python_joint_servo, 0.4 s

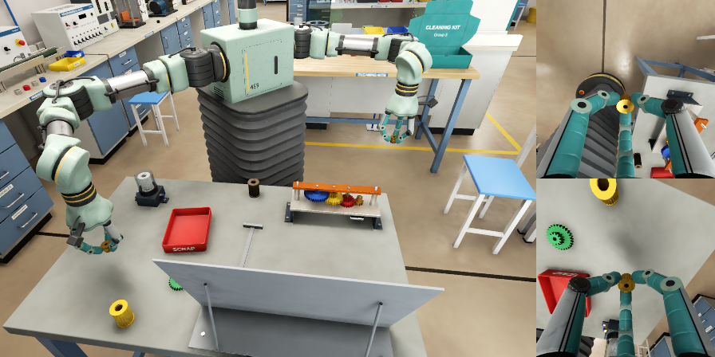R joints 90 93 -94 86 -122 103 -72, 327 -649 122, 0 -1 -100, -84 -54 0, 19, tips 0 -16 146, 16 9 146, -15 9 146. L joints 87 41 -79 100 -133 122 9, 507 216 175, 0 0 -100, 99 -12 0, 19, tips 0 17 146, 15 -9 146, -15 -9 146. Torso joints 358. Base. Camera 960 -620 687, -64 46 -61, 60 80 -3
right.servo_j([1.567, 1.624, -1.636, 1.504, -2.137, 1.805, -1.253])
right.gripper.move(0.019)
right.move_thumb(0.000, -0.016, 0.146)
right.move_index(0.016, 0.009, 0.146)
right.move_middle(-0.015, 0.009, 0.146)
left.servo_j([1.515, 0.724, -1.386, 1.751, -2.323, 2.130, 0.162])
left.gripper.move(0.019)
left.move_thumb(0.000, 0.017, 0.146)
left.move_index(0.015, -0.009, 0.146)
left.move_middle(-0.015, -0.009, 0.146)
torso.move(0.358)
base.move(0.000, 0.000, 0.000)

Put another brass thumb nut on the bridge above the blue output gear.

right.servo_j([1.546, 1.580, -1.581, 1.795, -2.174, 1.862, -1.279])
right.gripper.move(0.004)
right.move_thumb(0.000, -0.004, 0.140)
right.move_index(0.001, 0.001, 0.137)
right.move_middle(0.000, 0.000, 0.138)
left.servo_j([1.473, 0.514, -1.326, 1.579, -2.434, 2.202, 0.672])
left.gripper.move(0.004)
left.move_thumb(0.000, 0.005, 0.140)
left.move_index(-0.001, -0.001, 0.138)
left.move_middle(0.001, 0.001, 0.137)
